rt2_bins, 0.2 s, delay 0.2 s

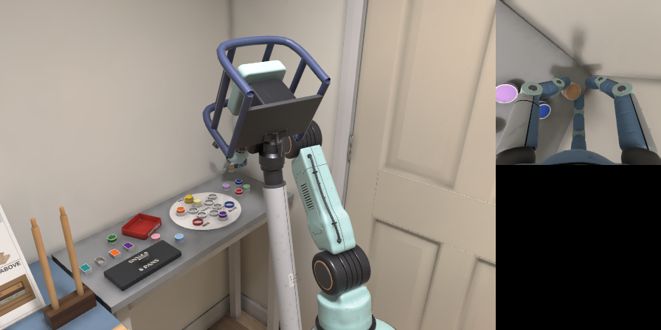R 710 -48 73, 65 -5 -76, 32 -89 33, 28, tips 0 -23 147, 18 10 145, -19 13 147. Base. Camera -656 670 787, 78 -46 -42, -51 -86 0

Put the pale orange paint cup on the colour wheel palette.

0 107 159 128 127 127 137 231 128 128 128 128 128 128 128 128 128 128 128 128
